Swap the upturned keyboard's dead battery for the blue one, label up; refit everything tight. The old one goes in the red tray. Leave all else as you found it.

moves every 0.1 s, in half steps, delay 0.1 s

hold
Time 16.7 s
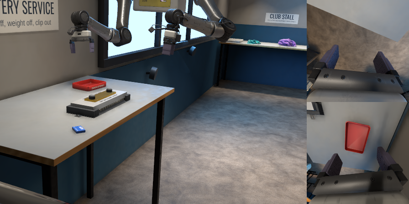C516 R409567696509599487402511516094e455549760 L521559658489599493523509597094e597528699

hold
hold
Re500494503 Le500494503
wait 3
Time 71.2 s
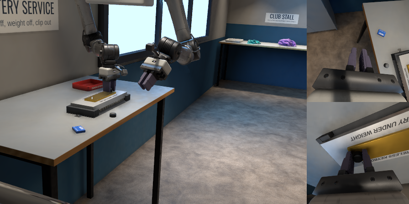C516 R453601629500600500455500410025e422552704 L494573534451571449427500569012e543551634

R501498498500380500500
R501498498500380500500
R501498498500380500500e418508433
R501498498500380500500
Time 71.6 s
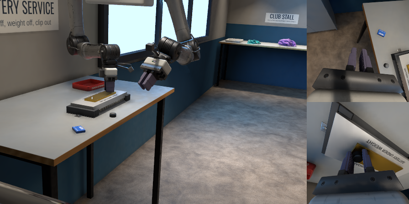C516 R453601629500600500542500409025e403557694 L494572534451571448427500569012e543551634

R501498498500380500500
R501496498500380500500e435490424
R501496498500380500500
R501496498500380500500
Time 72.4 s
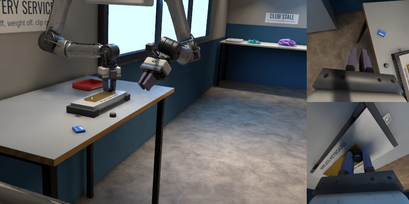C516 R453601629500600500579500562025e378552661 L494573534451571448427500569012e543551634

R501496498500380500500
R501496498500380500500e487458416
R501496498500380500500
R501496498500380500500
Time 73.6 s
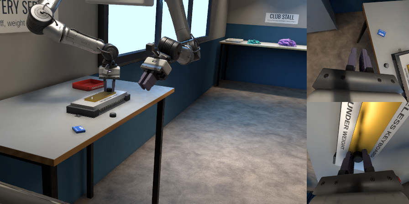C516 R453601629500600500402500478025e380522613 L494572534451571448427500569012e543551634

R500494500500402500500
R500494500500448500500
hold
hold
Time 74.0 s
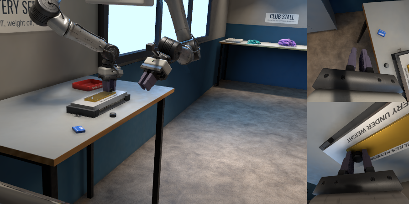C516 R453601629500600500429500429025e387512604 L494572534451571449427500569012e543551634

R500494500500500500511
hold
hold
hold
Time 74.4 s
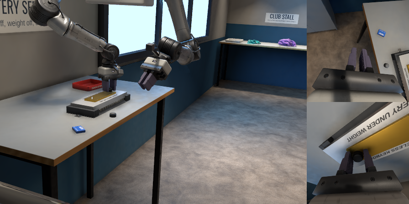C516 R453601629500600500430500429035e387512604 L494572534451571448427500569012e543551634

R503500500500506500500
R503500500500546500500e465544536
R502500501500592500500
R498502503500614500500
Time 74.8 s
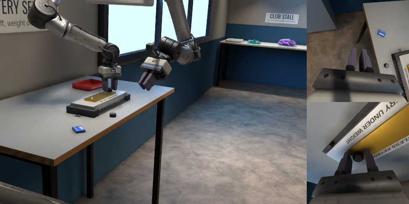C516 R453600628500600501415500447036e384515607 L494572534451571448427500569012e543551634

R500502500498620499500
R501502498498620499500
R499500502500618500500
R500500500500618500500
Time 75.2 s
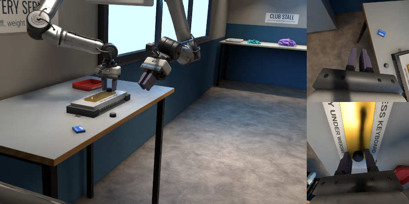C516 R453601629500600500406500534036e376529621 L494572534451571449427500569012e543551634

R500502500500620500500
R500502500500620500500
R500500500500620500500
R500500500499620502500
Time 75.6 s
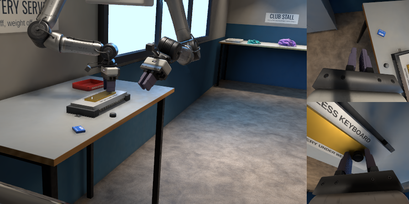C516 R453601629501600500479500598036e373543641 L494572534451571449427500569012e543551634

R502500501499618502500
R502502501500618500500
R500502500500618500500
R500500500500620500500
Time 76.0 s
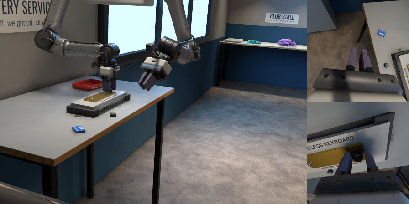C516 R453601629500600500554500584036e376549654 L494572534451571449427500569012e543551634

R500500500500618500500
R500500500500618500500e540520572
R500500500499618502500
R503500500499618502500
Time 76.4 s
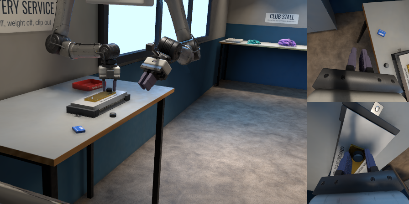C516 R453601629500600501600500509036e383555672 L494572534451571449427500569012e543551634

R502502501499618502500
R500500500498618499500e563506569
R500500500498620499500
R501500498499618502500e576494562
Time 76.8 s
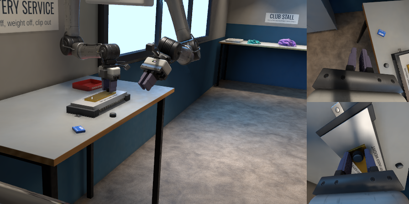C516 R453601629500600500569500428036e397557688 L494573534451571449427500569012e543551634

R503500500499618502500
R501500498500618500500e586482552
R500500500500618500500
R501500498499616502500e587474538
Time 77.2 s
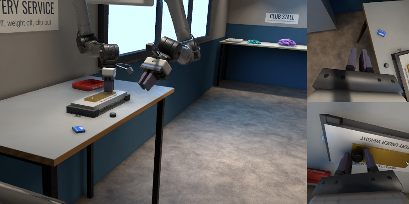C516 R453601629500600501487501401036e414555701 L494572534451571449427500569012e543551634

R502500501499612502500e560480524
R500498500500574500500
R498498499500530500500e509496502
hold
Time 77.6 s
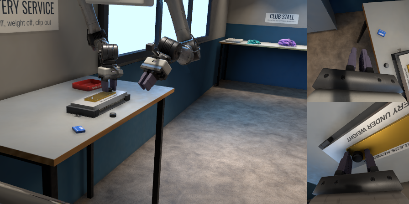C516 R453601629500600501428501430036e428550706 L494572534451571449427500569012e543551634

hold
R501500498500498500464
hold
hold
hold
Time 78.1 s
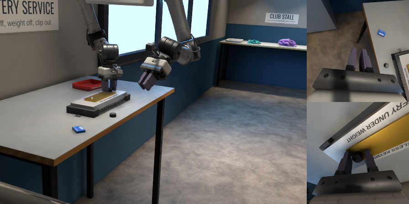C516 R453601629500600501428500431032e428550706 L494572534451571449427500569012e543551634

hold
hold
R500500500500496500500
R500500500497460500500
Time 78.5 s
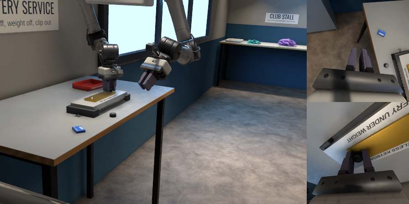C516 R453601629500600501428501430025e428550706 L494572534451571449427500569012e543551634

R500498500498412499500e428524475
R500498500500386500500
R500498500500382500500e408524452
R500498500500380500500
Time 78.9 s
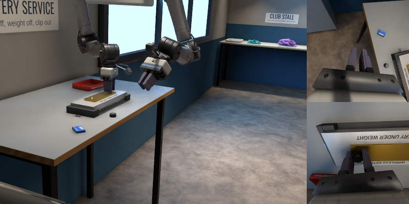C516 R453601629500600500486500401025e416554701 L494572534451571449427500569012e543551634

R500498500500380500500e414512438
R501498498500380500500
R501498498500380500500
R501498498500380500500e431494426
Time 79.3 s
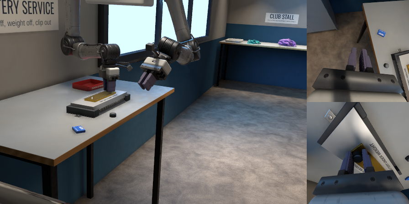C516 R453601629500600500569500427025e398557689 L494572534451571448427500569012e543551634

R501498498500380500500
R501498498500380500500
R501496498500380500500e449480419
R501496498500380500500
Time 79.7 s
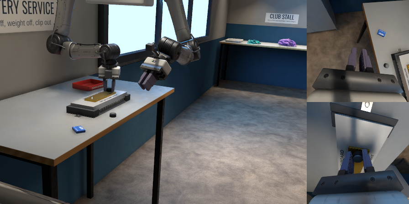C516 R453601629500600500600500508025e384555673 L494572534451571448427500569012e543551634

R501496498500380500500
R501496498500380500500
R501496498500380500500e474464416
R501496498500382500500
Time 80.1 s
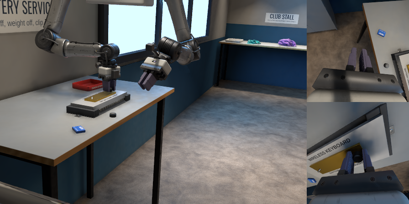C516 R453601629500600500555500583025e376550656 L494572534451571448427500569012e543551634

R501496498500380500500
R501496498498380499500
R501496498498380499500
R501496498500380500500
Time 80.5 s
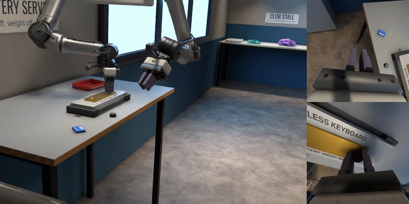C516 R453601629500600500469500595025e373541639 L494572534451571448427500569012e543551634

R501496498500380500500e511446420
R500496500500380500500
R500494500500380500500
R500494500500380500500
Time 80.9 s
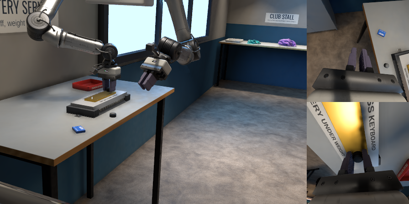C516 R453601629500600500406500535025e375530623 L494572534451571448427500569012e543551634

R500494500500382500500
R500494500500380500500
R500494500500384500500
R500494500500422500500
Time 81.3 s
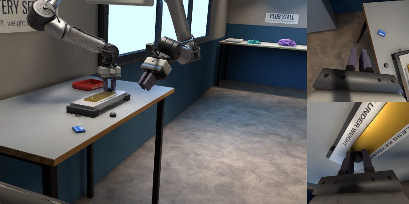C516 R453601629500600500414500449025e382518609 L494572534451571448427500569012e543551634

R500494500500468500500
hold
hold
R500494500500500500511
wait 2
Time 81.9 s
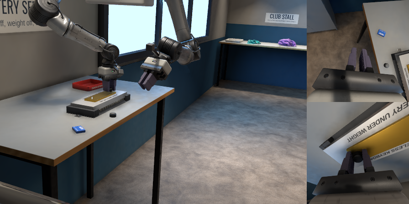C516 R453601629500600500430500429025e387512605 L494572534451571449427500569012e543551634

hold
hold
hold
R502500501500504500500
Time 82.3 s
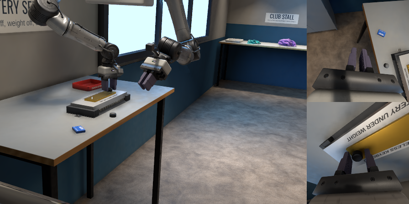C516 R453600629500600500430500429036e387512604 L494572534451571448427500569012e543551634

R502500501500542500500e469540534
R502500501500588500500
R498502503500612500500
R501502498500620500500
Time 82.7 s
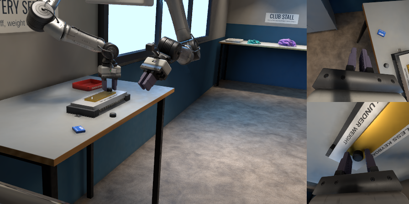C516 R453600629500600500406500465036e381519610 L494573534451571449427500569012e543551634

R501502498500620500500
R500502500499620502500
R499500502499620502500
R500500500498618499500
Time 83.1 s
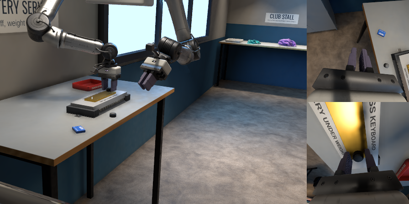C516 R453600629500600500415500552036e375532625 L494573534451571449427500569012e543551634

R500500500498618499500
R500500500500618500500
R500502500500620500500
R500502500500618500500
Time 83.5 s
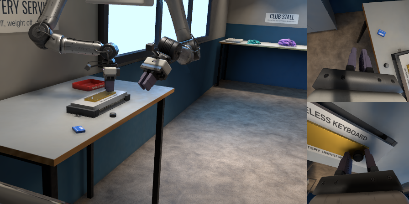C516 R453600629500600500488500599036e373542641 L494572534451571449427500569012e543551634

R500500500500618500500
R502500501500618500500
R502500501500620500500
R502500501499620502500
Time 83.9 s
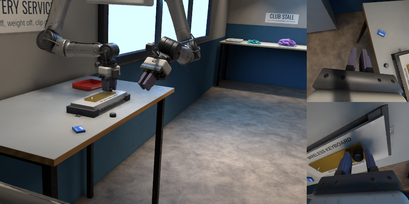C516 R453600629500600500570499572036e377550659 L494572534451571449427500569012e543551634

R500500500499618502500e542524573
R500502500500618500500
R501500498500620500500
R502500501500620500500
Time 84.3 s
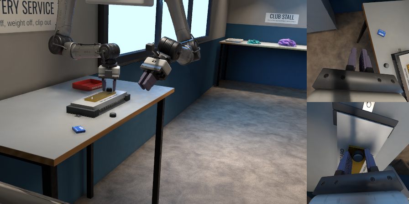C516 R453601629500600500599500490036e386556676 L494572534451571449427500569012e543551634

R503500500499618502500e563504569
R500500500499618502500
R500500497499618502500
R502500501500620500500e580488560
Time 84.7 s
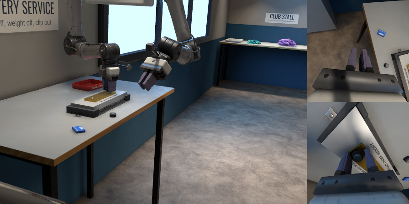C516 R453601629500600501554501416036e400557691 L494572534451571448427500569012e543551634

R503500500498620499500
R501500498497618500500
R501500498499616502500e591472540
R503500500500612500500e554482519
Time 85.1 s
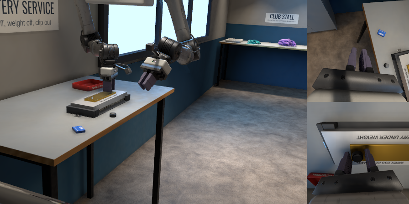C516 R453601629500600500467500406036e420553703 L494572534451571449427500569012e543551634

R501500498500578500500e515496504
R498500499499532502500
hold
R500498500500500500500
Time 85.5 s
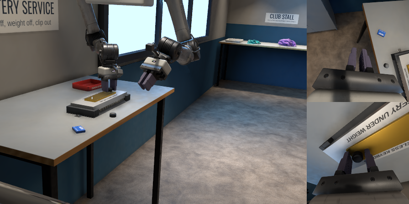C516 R453601629500600500428500430036e427551706 L494572534451571449427500569012e543551634

hold
R500500500500500500464
hold
hold
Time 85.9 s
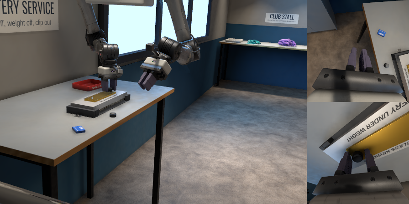C516 R453601629500600500428500431036e427551706 L494572534451571449427500569012e543551634

hold
hold
hold
R500500500500498500500
R501500498500466500500
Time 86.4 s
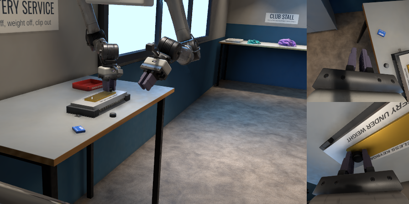C516 R453601629500600500428500430025e427551706 L494572534451571449427500569012e543551634

R501498498500420500500e432522473
R501498498500394500500
R501498498500386500500e411522451
R501498498500384500500
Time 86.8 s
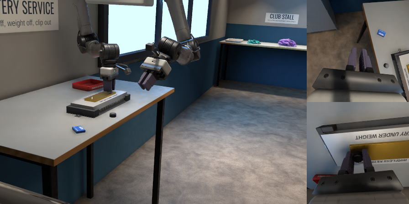C516 R453601629500600500480500402025e415554701 L494572534451571448427500569012e543551634

R501498498500384500500e417512441
R501498498500384500500
R501498498500386500500
R501498498500386500500e433496430
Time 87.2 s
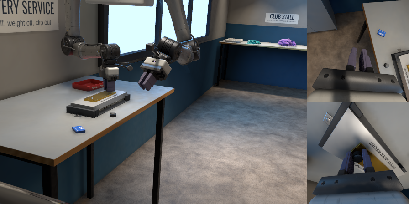C516 R453601629500600500561500421025e398557689 L494572534451571448427500569012e543551634

R501498498500384500500
R501498498500386500500
R500498500500386500500e451482424
R500498500500386500500
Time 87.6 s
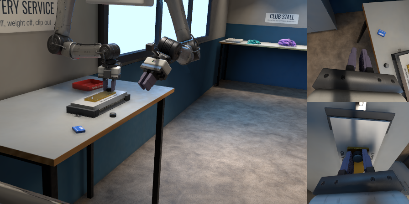C516 R453601629500600500600500495025e385555674 L494572534451571448427500569012e543551634

R500496500500386500500
R500496500500386500500
R500496500500384500500e473466418
R500496500500384500500
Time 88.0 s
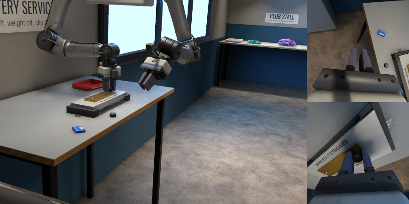C516 R453601629500600500569500572025e377550658 L494572534451571448427500569012e543551634

R500496500500386500500
R500496500500386500500
R500496500500386500500
R500496500500386500500
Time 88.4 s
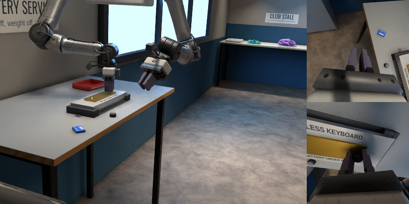C516 R453601629500600500491500600025e373542641 L494572534451571448427500569012e543551634

R500496500500384500500e507450422
R500496500500384500500
R500496500500386500500
R500496500500386500500
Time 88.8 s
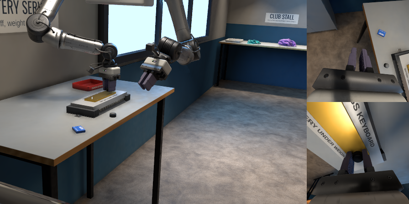C516 R453601629500600500418500558025e374532626 L494572534451571448427500569012e543551634

R500496500500386500500
R500494500500384500500
R500494500500384500500
R500494500500386500500
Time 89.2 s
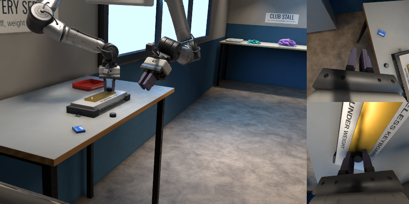C516 R453601629500600500403500476025e380521612 L494572534451571448427500569012e543551634

R500494500500386500500e538454461
R500494500500420500500e519476482
R500494500500464500500
hold
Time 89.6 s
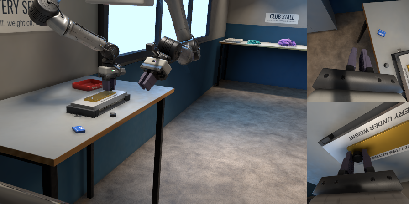C516 R453600629500600500439500421025e387512604 L494572534451571448427500569012e543551634

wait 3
R503500500
hold
R502500501
hold
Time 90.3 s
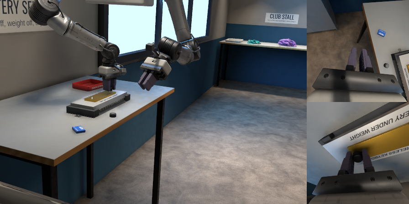C516 R453600629500600500440500420025e388512604 L494572534451571449427500569012e543551634

hold
R500484500e485506506
R504472495500502500500e475508509
R512474474500514500500e486504505
R526484450500528500500
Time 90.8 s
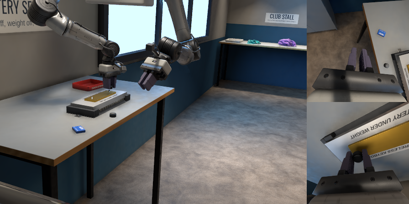C516 R453597628500600500440500420025e385512605 L494573534451571449427500569012e543551634

R535496429498536499500
R539504421498540499500
R543508419500544500500
R543510419500544500500
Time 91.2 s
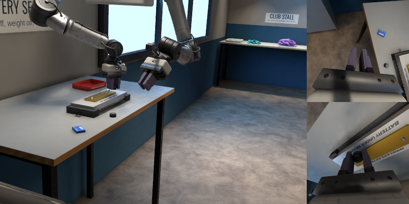C516 R460595615500600500422500438025e387513605 L494572534451571448427500569012e543551634

R540512419498544499500
R536518424498546499500
R527538445500548500500
R517558468500548500500
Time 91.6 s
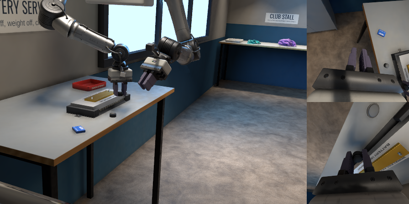C516 R469598597500600500405500468025e396516606 L494572534451571448427500569012e543551634

R507564488497540500500
R501558498497532500500
R499542502498518499500
R499526502500506500500
